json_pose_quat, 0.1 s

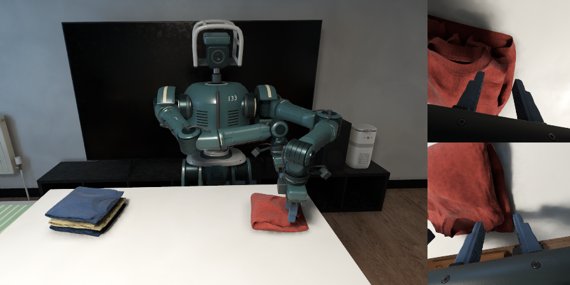R 381 220 915, 20 12 -97, -97 17 -17, 43. L 529 198 914, -18 3 -98, 97 -14 -18, 43. Base. Camera 1196 -48 1373, -94 3 -33, 3 100 -1
{"right": {"position": [0.381, 0.220, 0.915], "rotation": [0.114, -0.643, 0.757, -0.018], "gripper": 0.043}, "left": {"position": [0.529, 0.198, 0.914], "rotation": [0.068, -0.754, -0.651, 0.058], "gripper": 0.043}, "base": [0.000, 0.000, 0.000]}

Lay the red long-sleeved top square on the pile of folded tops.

{"right": {"position": [0.381, 0.219, 0.912], "rotation": [0.114, -0.644, 0.756, -0.019]}, "left": {"position": [0.531, 0.198, 0.911], "rotation": [0.068, -0.753, -0.652, 0.058]}}
